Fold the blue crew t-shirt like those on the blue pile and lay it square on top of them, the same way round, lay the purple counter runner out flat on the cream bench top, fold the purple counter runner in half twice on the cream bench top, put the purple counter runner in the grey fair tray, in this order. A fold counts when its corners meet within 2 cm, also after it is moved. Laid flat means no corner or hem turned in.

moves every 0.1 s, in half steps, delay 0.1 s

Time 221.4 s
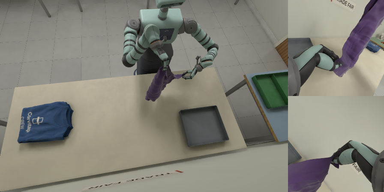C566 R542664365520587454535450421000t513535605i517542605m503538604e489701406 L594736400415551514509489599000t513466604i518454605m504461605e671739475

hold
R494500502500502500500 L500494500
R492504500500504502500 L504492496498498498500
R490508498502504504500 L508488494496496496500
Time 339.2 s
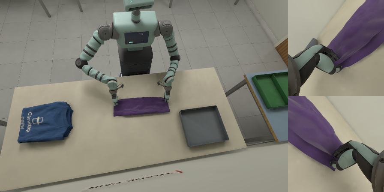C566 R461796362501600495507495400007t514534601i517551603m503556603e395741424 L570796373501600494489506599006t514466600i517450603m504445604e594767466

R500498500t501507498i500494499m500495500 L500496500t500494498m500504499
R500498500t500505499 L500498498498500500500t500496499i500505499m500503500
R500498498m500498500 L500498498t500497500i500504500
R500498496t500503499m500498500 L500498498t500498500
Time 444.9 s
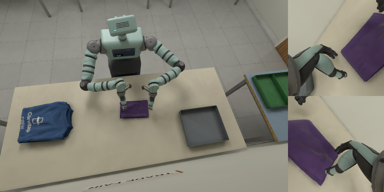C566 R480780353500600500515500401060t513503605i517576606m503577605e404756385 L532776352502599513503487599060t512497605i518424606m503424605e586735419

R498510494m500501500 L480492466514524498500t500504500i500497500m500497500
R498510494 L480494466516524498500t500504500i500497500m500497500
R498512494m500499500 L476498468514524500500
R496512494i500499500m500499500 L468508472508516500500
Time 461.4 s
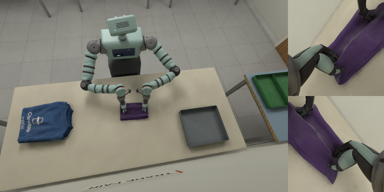C566 R479796350500600498517498402020t513527603i518557604m503561604e402763388 L521796353500600498503502600027t512480604i518440605m503440605e583750419

R500500498t501513496i500492498m500494499 L500502498t501488498i500507499m500504499
R500498498i500494499m500495500 L500502498t502479494i500512497m500507498
R500498496t500508497i500493498m500495499 L500500498t502479493i500512497m500507498
Rt500509497i500492498 L498500496t502485494i500509497m500506498
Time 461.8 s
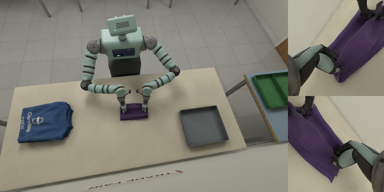C566 R480796349500600498517498402004t514536600i518552603m503555603e403763388 L521796352500600499502501600013t513471603i518446604m503444604e583750419

R500500498i500492498m500496500 L498498496t501491497i500507498m500505499
R500500498t501510496i500491497m500496499 Li499508498
R500500498t501511496i499490497m500495499 L500498498t501492497
R500500498 Lt501490496i499510497m500504499
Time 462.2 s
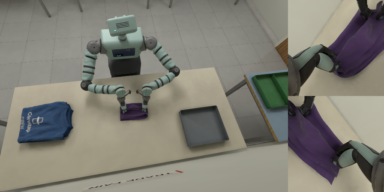C566 R480796348500600498517498402003t514536601i518551604m503552604e403763388 L521796351500600499503501600001t514463601i518450604m503449603e583750419

R500500496 L498498496
Rt501512495i500490497m501495499 Lm500504499
R500500496t501513495 L500498498t501489496m501505499
Ri500489496 L500498496i500511496
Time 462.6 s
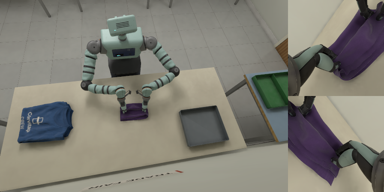C566 R480796347500600498517498402002t514536602i518550604m504551604e403763388 L521796350500600499503501600000t514463601i517450604m503450604e582750418

R500500498m500495498 Lt501488495
Rt500514494i499488496 Li500512496m500505498
hold
hold
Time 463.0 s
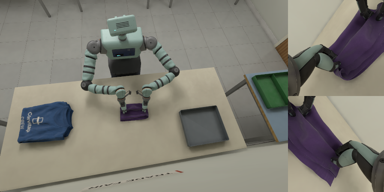C566 R480796346500600498517498402001t514536602i518550605m503551605e403763388 L521796350500600498503502600000t514463602i517450605m504450604e582750418

Rm500494498 Lt501487495
R498502500 Lt501488495
Rt500512495i499489496m500495498
Rt500511496i499491497m500496498 Lt501490496i500510496
Rt499503499i500495498m500498499 Lt500498499i500505498m500502499
R498502502t499492501i500502500m500502500 Lt499509502i500498500m500497500
R498502504t498488502i500504500m500503500 L498500502t499513503i500496501m500496501
R498502506t498486502i500506500m500505500 L498500506t499515503i500493501m500494501
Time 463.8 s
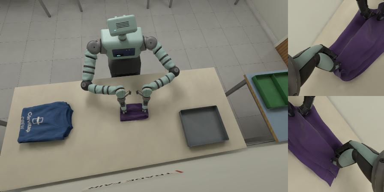C566 R480796346500600498517498402008t514531603i518551605m503552604e403763388 L521796350500600498502502600007t513468603i518449605m504448604e582750418

R498500508t499487502i500507501m500506501 L500500508t499514502i500493501m500495501
R498500508t499486501i500508501m500508501 L500500508t499513501i500492501m500494501
R498502508t499486501i500507501m500507501 L500500508t499513500i500493500m500494500
R498502508502500500500t499486501i500507500m500508501 Lt500512500i500493500m500494500
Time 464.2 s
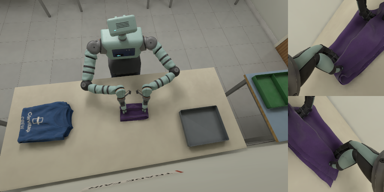C566 R480796347500600498517498402023t513523604i518558605m503558605e403763388 L521795351500600498503502600023t512478604i518442606m504443605e582750419

R498502508t500487501 L500502506t500511500i500494500m500494500
R498502506t500486500i500506500m500507500 L500502508502500500500t500510500i500494500m500494500
R498502508i500505500m500506500 L500500508t500509500i500495499m500495500
R498502508t501487500i500506500m500508500 L500500508t500510500i500494499m500494500
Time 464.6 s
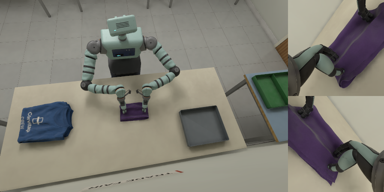C566 R479795348500600499517499402037t512514604i518565605m503564605e403763388 L521796352500600499503501600038t512486604i518435605m504436605e583750419

R500502508
R500502508t501489500i500505500m500506500 L500500508t501508500i500498500m500494500
R498502508i500501500 L500500508i500501501
R498502508502500500500t501491500m500505500 L500500508t501507500i500500501m499494500
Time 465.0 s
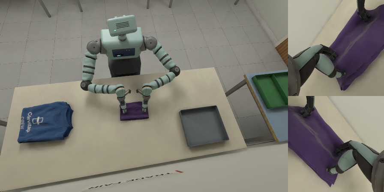C566 R479795350500600499517499402052t512506604i518571605m503571605e402763388 L521796353500600499503501600050t513493604i518431605m504430605e584750420

R498502508t501503500i500497500m500500501 L498500508
R498502508t500503500i500498500m500499500 L498500508t500506500i500497500m500495500
R498502508t500503500i500498500 L500502506502500500500m500499500
R498502508 L500502506t500506500i500494500m500498500
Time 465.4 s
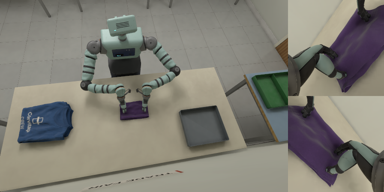C566 R479795351500600500517500402050t513508604i518569605m503571605e402764389 L521796354500600500503500600056t513497604i518430605m503425605e584750420

R498502508t500499500i500501500m500500501 L500500508i500494500m500499500
R498502508t500495500i500506500m500503500 L500500508t500506500i500492500m500497501
R498502508t500494500i500507500m500504500 L500502508
R498502508t500494501i500505500 L500500508t500506499i500493499m501496500
